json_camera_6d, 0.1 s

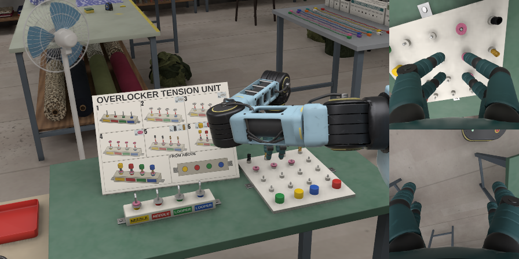R 855 -81 1221, 5 90 42, -100 4 5, 112, tips 19 -66 131, 19 66 131, -19 66 131, -19 -66 131. L 240 67 1446, 5 91 42, -2 -42 91, 27, tips 19 21 131, 19 -21 131, -19 -21 131, -19 21 131. Base. Camera 770, -5 -90 -42
{"right": {"position": [0.855, -0.081, 1.221], "rotation": [-0.027, 0.424, -0.905, -0.998, 0.038, 0.047], "gripper": 0.112, "thumb": [0.019, -0.066, 0.131], "index": [0.019, 0.066, 0.131], "middle": [-0.019, 0.066, 0.131], "ring": [-0.019, -0.066, 0.131]}, "left": {"position": [0.240, 0.067, 1.446], "rotation": [-0.998, 0.056, 0.005, -0.019, -0.420, 0.907], "gripper": 0.027, "thumb": [0.019, 0.021, 0.131], "index": [0.019, -0.021, 0.131], "middle": [-0.019, -0.021, 0.131], "ring": [-0.019, 0.021, 0.131]}, "base": [0.000, 0.000, 0.000]}

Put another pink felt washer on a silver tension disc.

{"right": {"position": [0.855, -0.081, 1.221], "rotation": [-0.027, 0.424, -0.905, -0.998, 0.037, 0.047], "gripper": 0.112, "thumb": [0.019, -0.066, 0.131], "index": [0.019, 0.066, 0.131], "middle": [-0.019, 0.066, 0.131], "ring": [-0.019, -0.066, 0.131]}, "left": {"position": [0.294, 0.063, 1.474], "rotation": [-0.998, 0.042, 0.047, 0.025, -0.428, 0.903], "gripper": 0.027, "thumb": [0.019, 0.022, 0.131], "index": [0.019, -0.022, 0.131], "middle": [-0.019, -0.021, 0.131], "ring": [-0.019, 0.021, 0.131]}, "base": [0.000, 0.000, 0.000]}
